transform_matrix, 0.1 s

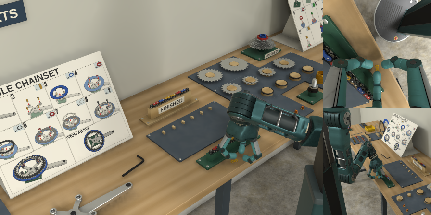R 162 237 6, 0 0 -100, -97 24 0, 23, tips 0 -19 137, 17 10 136, -17 10 136. Base. Camera -808 364 843, 82 9 -56, 9 -100 -3
matrix: -0.238 -0.971 0.002 0.162 -0.971 0.238 0.001 0.237 -0.001 -0.002 -1.000 0.006; gripper: 0.023; thumb: 0.000 -0.019 0.137; index: 0.017 0.010 0.136; middle: -0.017 0.010 0.136
base: 0.000 0.000 0.000

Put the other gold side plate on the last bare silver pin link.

matrix: -0.251 -0.968 0.002 0.162 -0.968 0.251 0.000 0.237 -0.001 -0.002 -1.000 0.004
base: 0.000 0.000 -0.001
